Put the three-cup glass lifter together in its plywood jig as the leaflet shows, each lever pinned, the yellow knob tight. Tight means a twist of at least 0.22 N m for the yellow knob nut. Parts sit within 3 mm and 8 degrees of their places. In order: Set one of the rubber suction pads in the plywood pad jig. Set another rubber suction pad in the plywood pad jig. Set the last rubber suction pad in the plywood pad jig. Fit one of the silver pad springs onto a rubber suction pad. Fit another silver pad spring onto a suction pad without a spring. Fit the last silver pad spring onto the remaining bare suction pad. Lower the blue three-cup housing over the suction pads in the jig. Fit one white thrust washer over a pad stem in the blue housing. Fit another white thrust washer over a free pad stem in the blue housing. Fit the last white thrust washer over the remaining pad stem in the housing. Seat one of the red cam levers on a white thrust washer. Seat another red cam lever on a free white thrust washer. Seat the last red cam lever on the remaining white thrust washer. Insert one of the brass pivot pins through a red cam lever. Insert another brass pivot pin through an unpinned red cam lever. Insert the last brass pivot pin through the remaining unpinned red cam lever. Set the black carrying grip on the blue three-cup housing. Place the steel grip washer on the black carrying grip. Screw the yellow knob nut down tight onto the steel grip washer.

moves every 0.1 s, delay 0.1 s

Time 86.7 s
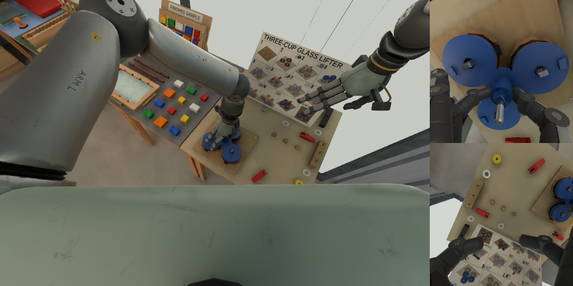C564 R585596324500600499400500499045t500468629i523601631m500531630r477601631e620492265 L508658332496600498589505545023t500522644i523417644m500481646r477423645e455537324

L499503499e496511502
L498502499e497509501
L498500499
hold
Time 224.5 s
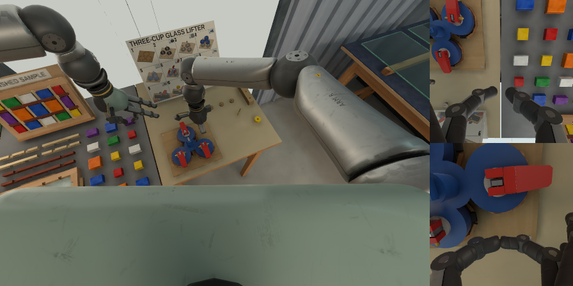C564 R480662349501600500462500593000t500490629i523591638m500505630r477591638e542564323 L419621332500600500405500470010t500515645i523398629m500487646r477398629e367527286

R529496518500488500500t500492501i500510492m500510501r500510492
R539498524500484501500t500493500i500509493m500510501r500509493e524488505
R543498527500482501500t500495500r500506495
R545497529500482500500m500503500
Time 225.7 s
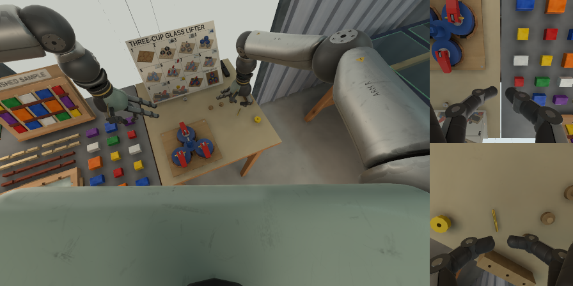C564 R526661381500600500411500546015t500482629i523603629m500515630r477601631e562554326 L418621332500600500405500470010t500515645i523398629m500487646r477398629e366527285

R508515504
R502510499
R501503499501500500500
R501500498
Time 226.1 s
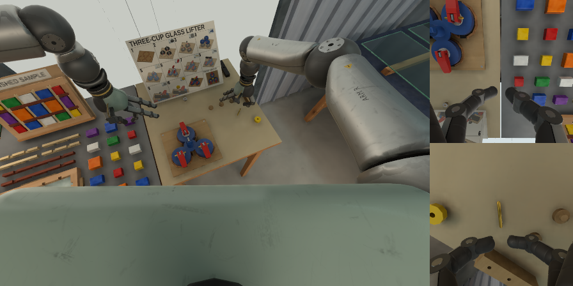C564 R531666385500600500408501540015t500482629i523603629m500515630r477601631e560558325 L418621332500600500405500470010t500515645i523398629m500487646r477398629e366527285

hold
hold
R501501498
R501504498
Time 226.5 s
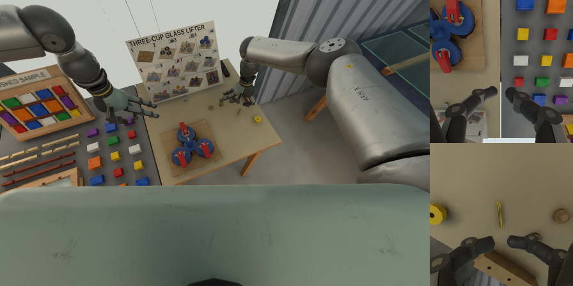C564 R531666385500600500408500540015t500482629i523603629m500515630r477601631e560558325 L418621332500600500405500470010t500515645i523398629m500487646r477398629e366527285

R501505498
R501505498
R501504498
R501504497
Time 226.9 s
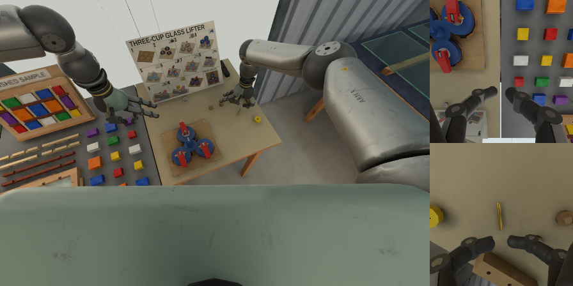C564 R531669384500600500408500540015t500482629i523603629m500515630r477601631e559560325 L418621332500600500405500470010t500515645i523398629m500487646r477398629e366527285

R501505497
R501505498
R500505498
R501505498
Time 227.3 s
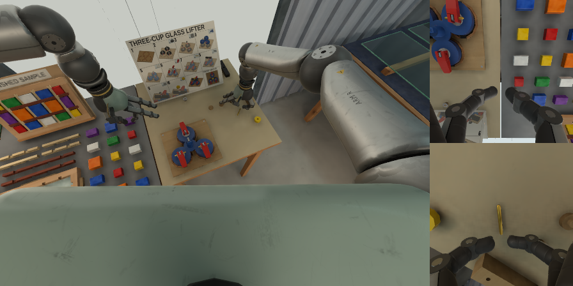C564 R531671384500600500408500540015t500482629i523603629m500515630r477601631e558562325 L418621332500600500405500470010t500515645i523398629m500487646r477398629e366527285

R501505498
R501504498
R501504498
R501504498
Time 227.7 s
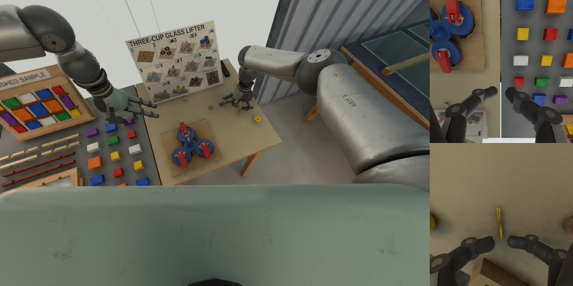C564 R531674384500600500408500540015t500482629i523603629m500515630r477601631e557564324 L418621332500600500405500470010t500515645i523398629m500487646r477398629e366527285

R501504497
R501503498
R502503498
R501503498
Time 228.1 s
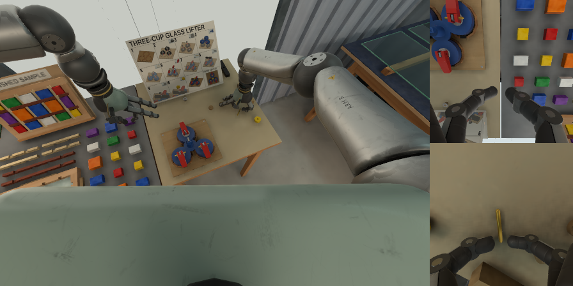C564 R531676384500600500408500540015t500482629i523603629m500515630r477601631e556565324 L418621332500600500405500470010t500515645i523398629m500487646r477398629e366527285

R501503498i500501499
R501503498i500501499
R502503498500500500500
R501498498i500499501
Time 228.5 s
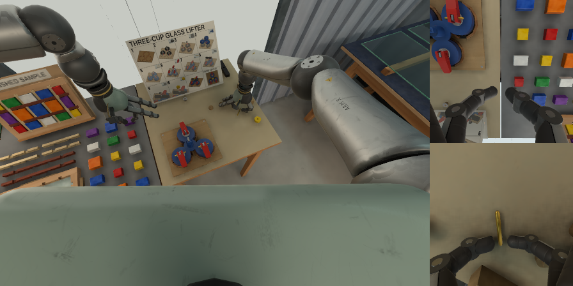C564 R531678384500600500408500539015t500482629i523605627m500515630r477601631e555567324 L418621332500600500405500470010t500515645i523398629m500487646r477398629e366527286

hold
Ri500498502
Ri500499501
R502499498
hold
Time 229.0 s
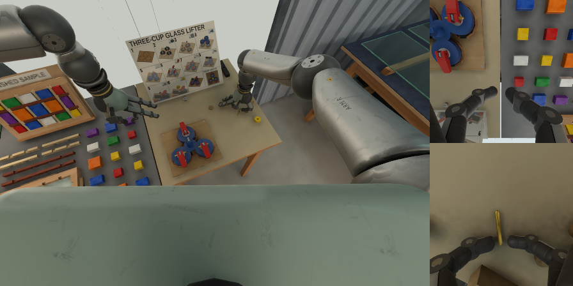C564 R531677384500600500408500539015t500482629i523604627m500515630r477601631e555566324 L418621332500600500405500470010t500515645i523398629m500487646r477398629e366527285

hold
R502499498500497500500i500499500
R502499498500495500500
R502500498500496500500
R501501497i500500499
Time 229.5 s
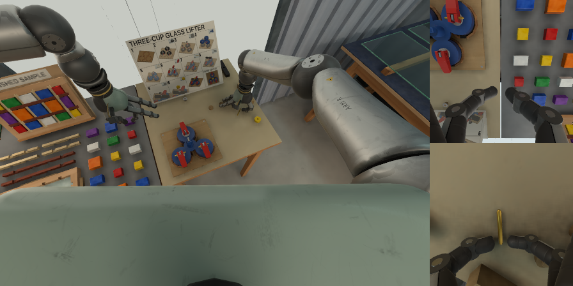C564 R531677384500600500407500535015t500482629i523602630m500515630r477601631e555566324 L418621332500600500405500470010t500515645i523398629m500487646r477398629e366527285

R501502497i500502498
R501502498i500499501
R501499498i500500499
Rm500501500
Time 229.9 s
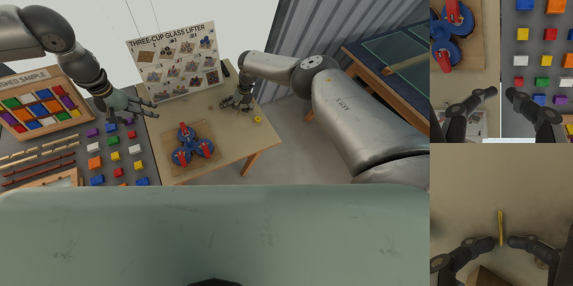C564 R531678384500600500406500534015t500482629i523599632m500515630r477601631e555567324 L418621332500600500405500470010t500515645i523398629m500487646r477398629e366527286

hold
Ri500504496
Ri500505495
hold
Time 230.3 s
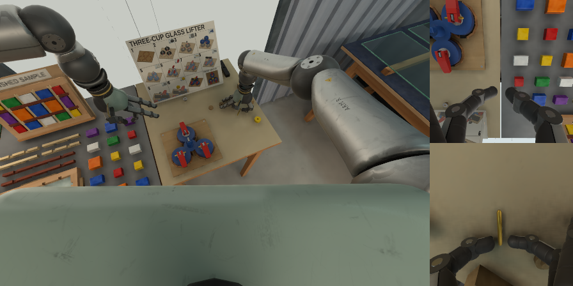C564 R531678384499600500406499534016t500482629i523598633m500516630r477601631e555567323 L418621332500600500405500470010t500515645i523398629m500487646r477398629e367527285

Ri500506495
Ri500506494
R501500497
R501501497
R501502498i500502498r500502498
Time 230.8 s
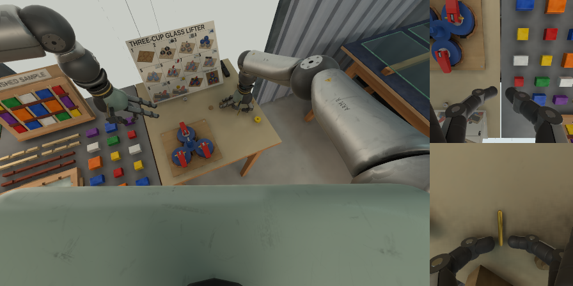C564 R531678384500600500406500534016t500482628i523601630m500516630r477601631e555567324 L418621332500600500405500470010t500515645i523398629m500487646r477398629e366527285

Rt500501501i500501499m500500501
Rt500500501
Rt500503501m500497501
Rt500504501m500496501
R502501497m500495500
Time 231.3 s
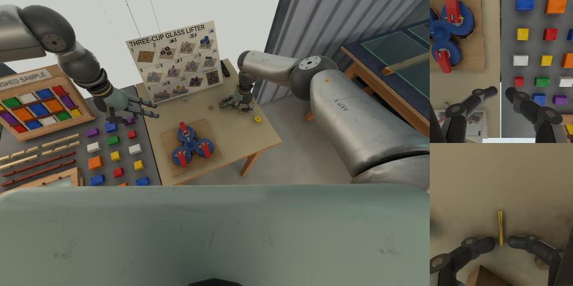C564 R531678385500600500406500534015t500483628i523601631m500516630r477601631e554567324 L418621332500600500405500470010t500515645i523398629m500487646r477398629e367527286

Rt500504500m500495500
Rt500503500m500495500
Rt500503500m500496500
Rt500503501m500496501
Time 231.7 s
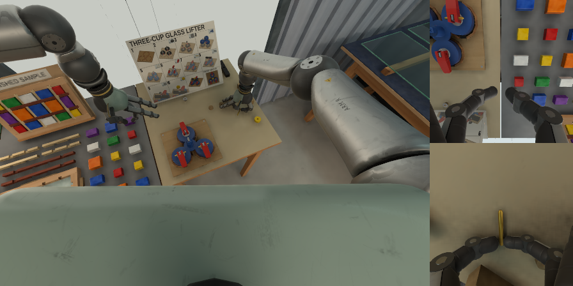C564 R531678384500600500406500534004t500487628i523600631m500509630r477601631e555567324 L418621332500600500405500470010t500515645i523398629m500487646r477398629e366527286

Rt500503501m500496501
Rt500499500m500499500
Rt500501498i500500499m500496497r500499500
Ri500497502r500497503
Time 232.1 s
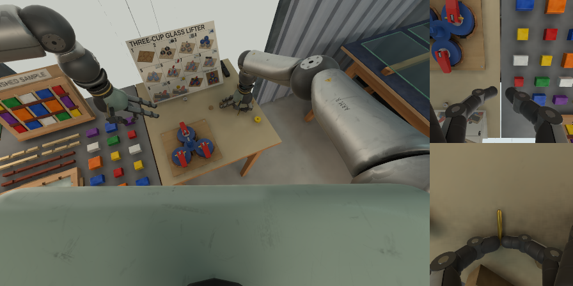C564 R531678384500600500406500534000t500489629i523600631m500507631r477601631e555567324 L418621332500600500405500470010t500515645i523398629m500487646r477398629e367527286

Rt500503499i500496503m500495498r500495504
R502501497i500495504r500495504
Rt500503499r500495504
Rt500504498i500495504m500495497r500494505
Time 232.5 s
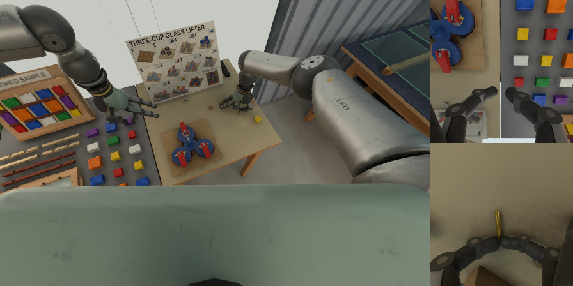C564 R531678384499600500406499534000t500489628i523598633m500506630r477599633e556567324 L419621332500600500405500470010t500515645i523398629m500487646r477398629e367527286

Ri500494505r500494505
Ri500493505r500493505
R503501496
R503499496r500493505
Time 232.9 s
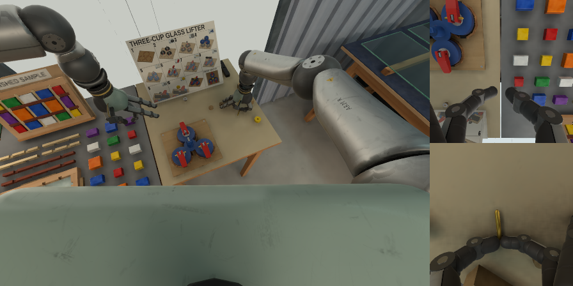C564 R531678385498600501406498534000t500489629i523596635m500506630r477596635e556567324 L419621332500600500405500470010t500515645i523398629m500487646r477398629e367527286

R503496496
R503493496i500493505r500493505
R502491497
R501489498i500495503r500496503
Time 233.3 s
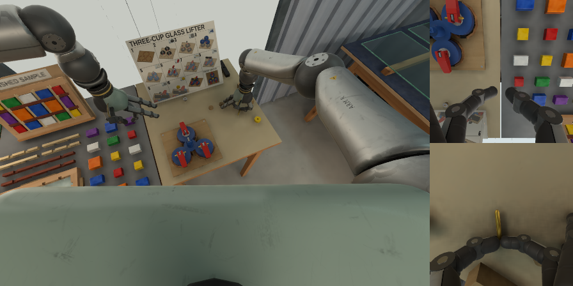C564 R531676384499600500406499534000t500489629i523591638m500506630r477591638e557565324 L419621332500600500405500470010t500515645i523398629m500487646r477398629e367527285

R501492498i500498501
R502496498500500499500
Ri500498501r500501499
hold
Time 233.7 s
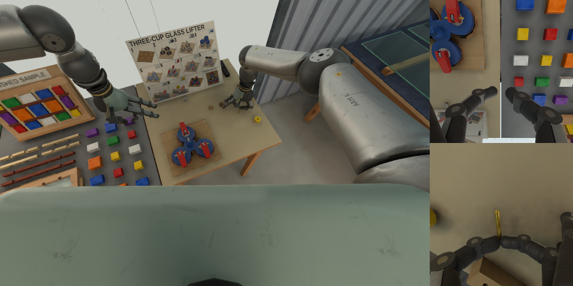C564 R531673384500600500406500534000t500489629i523587641m500506630r477588641e558563324 L418621332500600500405500470010t500515645i523398629m500487646r477398629e366527285

Ri500497502r500501499
R499496496500501500500
R497491493500503500500
R492488484500509500500
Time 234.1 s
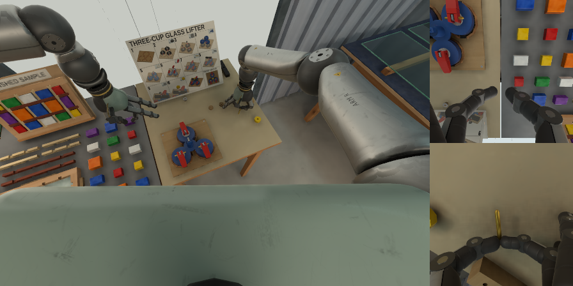C564 R531673384501600500406501535000t500489629i523584643m500506630r477585643e558563324 L418621332500600500405500470010t500515645i523398629m500487646r477398629e366527285

R485488474500516500500i500501499
R478487466500521500500
R472486463500524500500
R466487465500522500500i500498501
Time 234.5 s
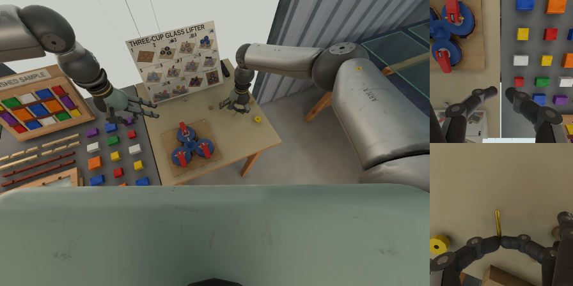C564 R524668374501600500416500554000t500489629i523584643m500506630r477584643e566560324 L418621332500600500405500470010t500515645i523398629m500487646r477398629e366527285

R460489469500520500500e488503500
R456490473500518501500e477501503
R454491477499515501500
R454491479499514500500
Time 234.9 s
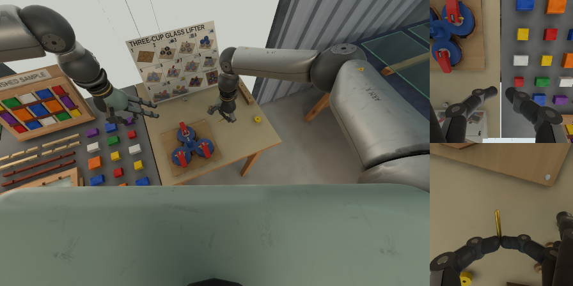C564 R507663361500600500437500577000t500489629i523583643m500506630r477584643e563561325 L418621332500600500405500470010t500515645i523398629m500487646r477398629e366527285

R453491479500514500500e462498500
R457493479500513500500e463495499
R461495481500512500500e464499497
R473503487500509500500
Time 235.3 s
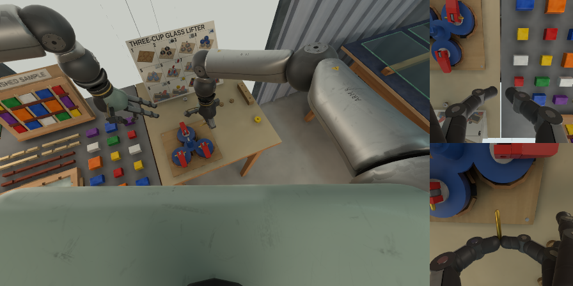C564 R487660352500600500454500589000t500489629i523582644m500506630r477584643e548560325 L419621332500600500405500470010t500515645i523398629m500487646r477398629e367527285

R487511493
R498511497500501501500
R501504499
hold
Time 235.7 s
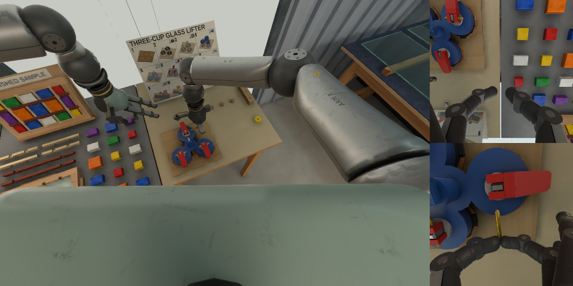C564 R479663349501600499462501592000t500489629i523582644m500506630r477584643e541563323 L419621332500600500405500470010t500515645i523398629m500487646r477398629e367527286

hold
hold
hold
hold
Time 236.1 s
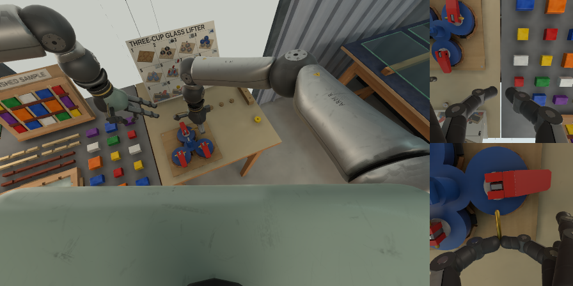C564 R479663349500600500462500592000t500489629i523582644m500506630r477584643e541563323 L419621332500600500405500470010t500515645i523398629m500487646r477398629e367527286

hold
hold
R501499499
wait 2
R500499499
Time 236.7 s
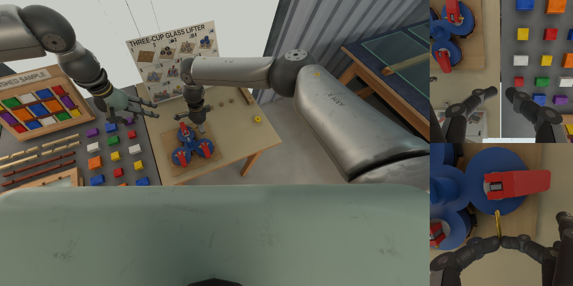C564 R479663349500600500462500592000t500489629i523582644m500506630r477584643e541563323 L419621332500600500405500470010t500515645i523398629m500487646r477398629e367527286

R498500499
R497501498500500501500
R496502498499499501500
R496501498499499502500
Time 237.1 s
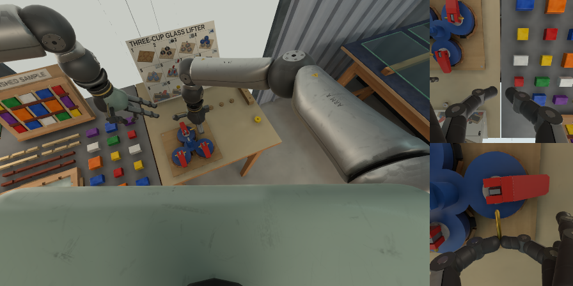C564 R477664349499600499462500592000t500489629i523582644m500506630r477584643e540564323 L419621332500600500405500470010t500515645i523398629m500487646r477398629e367527286

R496501497
R497500497
R496500497
R496499497
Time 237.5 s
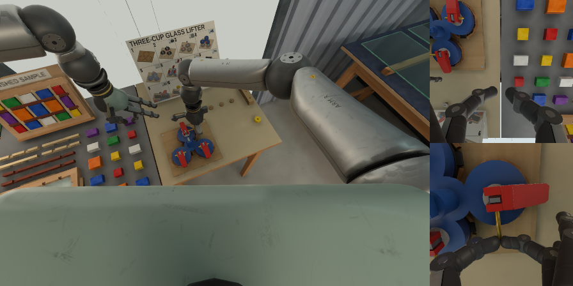C564 R475664348498600498461501592000t500489629i523582644m500506630r477584643e539564323 L419621332500600500405500470010t500515645i523398629m500487646r477398629e367527286

R495499496
R494499495
R494499495
R502499499
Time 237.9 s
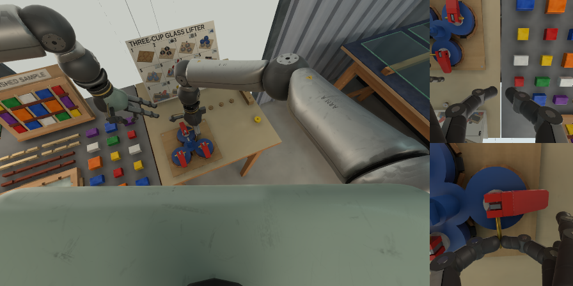C564 R473665347498600499461501592000t500489629i523582644m500507630r477584643e537565322 L419621332500600500405500470010t500515645i523398629m500487646r477398629e367527285

hold
hold
hold
hold
hold
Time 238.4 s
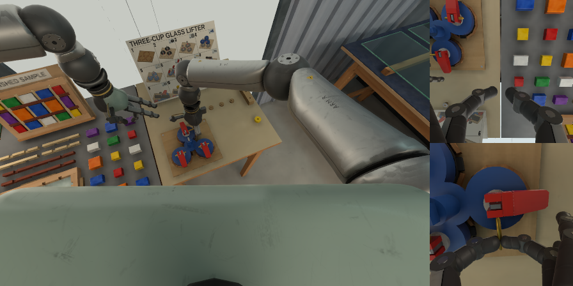C564 R474665348498600498461500592000t500489629i523582644m500507630r477584643e538565322 L419621332500600500405500470010t500515645i523398629m500487646r477398629e367527286

hold
R502498499500499499500
R502498499501499498500
R502498499502499497500
R500499498
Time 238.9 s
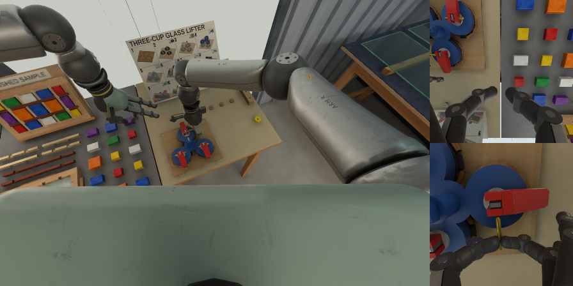C564 R474664348500600499460500592000t500489629i523582644m500507630r477584643e537564322 L419621332500600500405500470010t500515645i523398629m500487646r477398629e367527286

R497499497
R497499496
R497499496
R496499497
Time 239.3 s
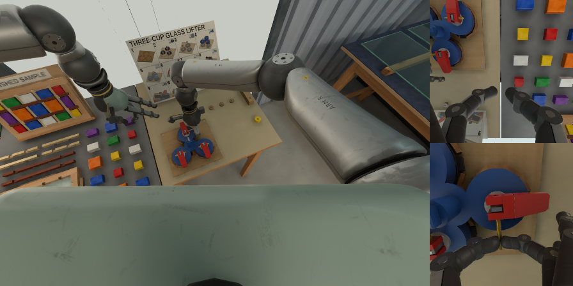C564 R473664347501600500460500592000t500489629i523582644m500507630r477584643e535564322 L419621332500600500405500470010t500515645i523398629m500487646r477398629e367527286

R495499496
R494499495
R494499495
R495499496
